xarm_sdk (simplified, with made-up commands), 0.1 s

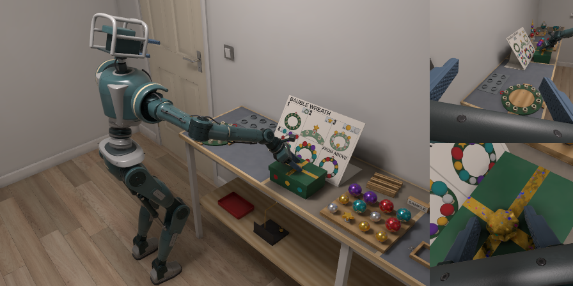R 467 -706 919, 54 -44 -72, -63 -78 0, 60. L 323 264 1253, 51 -86 -7, -83 -46 -32, 110. Base. Camera -605 -1640 1915, 48 70 -53, 80 -59 -6
right.set_servo_cartesian([466.7, -706.3, 918.6, 179.7, -44.2, -38.9])
right.set_gripper_position(463)
left.set_servo_cartesian([323.5, 263.9, 1253.5, -102.3, -71.0, -137.8])
left.set_gripper_position(850)
base.move(0.0, 0.0, 0.0)

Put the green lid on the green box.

right.set_servo_cartesian([466.8, -706.4, 940.4, 179.8, -44.2, -39.0])
left.set_servo_cartesian([323.5, 263.8, 1253.5, -102.4, -71.0, -137.8])
base.move(0.1, 0.2, 0.0)
